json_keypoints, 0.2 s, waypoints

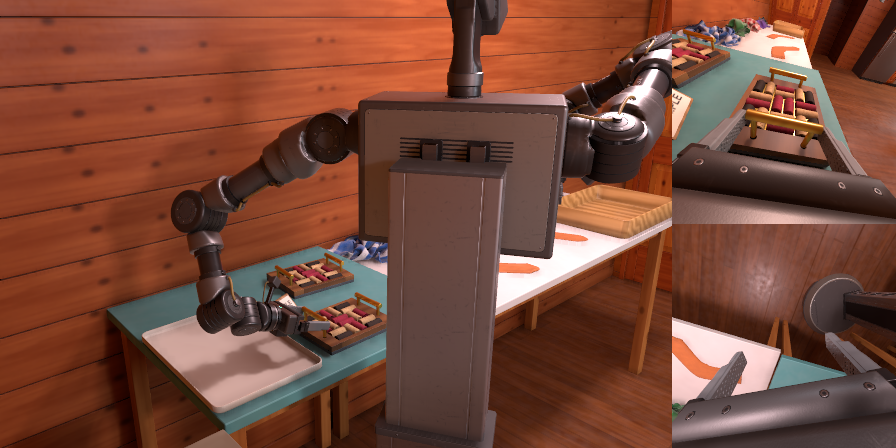R 440 -180 287, 0 0 -100, -100 -1 0, 110. L 188 371 68, 80 -49 -34, -53 -85 0, 99. Base. Camera -1057 -130 766, 90 31 -32, 32 -95 -1
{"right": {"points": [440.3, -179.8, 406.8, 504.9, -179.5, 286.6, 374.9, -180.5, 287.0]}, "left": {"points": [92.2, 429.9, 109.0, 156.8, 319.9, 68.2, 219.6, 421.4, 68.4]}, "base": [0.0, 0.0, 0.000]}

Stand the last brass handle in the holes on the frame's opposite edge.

{"right": {"points": [440.4, -179.7, 406.8, 505.0, -179.4, 286.6, 375.0, -180.4, 287.0]}, "left": {"points": [91.9, 430.2, 104.2, 159.2, 324.3, 63.5, 216.7, 417.5, 63.7]}}
